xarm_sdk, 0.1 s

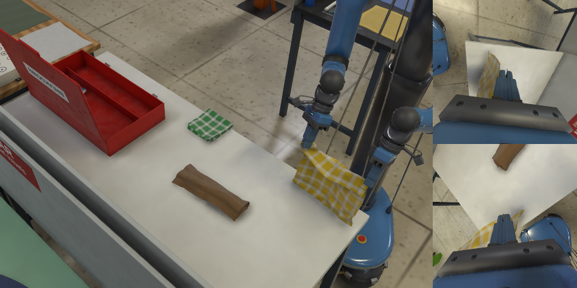R 462 -72 217, 44 5 -90, -48 -83 -28, 2. L 461 166 218, 44 0 -90, 90 0 44, 3. Base. Camera 1457 400 1305, -52 -46 -72, -68 74 3
right.set_servo_cartesian([461.7, -71.8, 217.3, -162.7, -20.0, -35.8])
right.set_gripper_position(18)
left.set_servo_cartesian([461.4, 166.2, 217.9, 153.9, 0.0, 90.1])
left.set_gripper_position(23)
base.move(0.0, 0.0, 0.0)

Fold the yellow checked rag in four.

right.set_servo_cartesian([482.1, -72.0, 206.0, -162.5, -19.4, -36.9])
right.set_gripper_position(23)
left.set_servo_cartesian([480.9, 166.2, 206.7, 154.2, 0.0, 90.1])
left.set_gripper_position(24)
base.move(-0.2, 0.0, 0.0)
